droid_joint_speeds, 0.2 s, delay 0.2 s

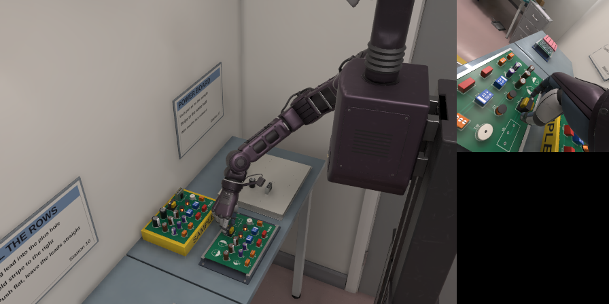R joints 36 39 -76 85 82 -39 -54, 394 -77 845, -1 0 -100, 13 99 0, 23, tips 12 15 105, 12 64 105, 5 37 56, -9 35 49, -18 35 44. Torso joints 839. Base. Camera 63 790 1792, 28 -76 -59, -94 -33 -3

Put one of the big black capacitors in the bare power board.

[0.03, 0.04, 0.00, 0.10, -0.04, -0.03, 0.09, 0.73, 0.000, 0.000, 0.000, 0.000, 0.000, 0.000, 0.000, -0.004, 0.009, 0.000, -0.006, 0.006, 0.001, 0.001, 0.007, 0.000, 0.000, 0.000, 0.00]
